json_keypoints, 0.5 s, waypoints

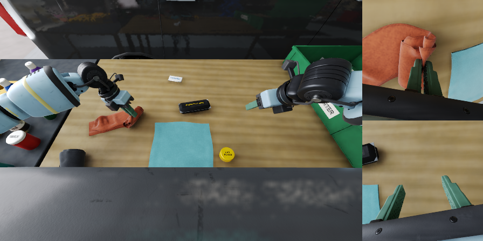R 468 -287 140, 42 7 -91, 18 -98 1, 65. L 490 212 52, -7 -33 -94, -33 -88 33, 6. Base. Head 0 58. Camera 164 0 518, 53 0 -85, 0 -100 0
{"right": {"points": [417.8, -294.9, 248.3, 460.7, -244.9, 139.3, 475.7, -329.0, 140.1]}, "left": {"points": [498.0, 251.8, 164.6, 485.9, 200.7, 55.9, 494.4, 223.6, 47.3]}, "base": [0.0, 0.0, 0.000], "head": [0.002, 1.010]}

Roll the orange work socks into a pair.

{"right": {"points": [418.8, -295.1, 248.7, 461.0, -244.8, 139.6, 475.2, -329.0, 139.6]}, "left": {"points": [497.1, 312.2, 157.7, 490.8, 233.7, 66.4, 493.7, 254.1, 52.0]}, "base": [-0.9, 0.0, 0.000]}
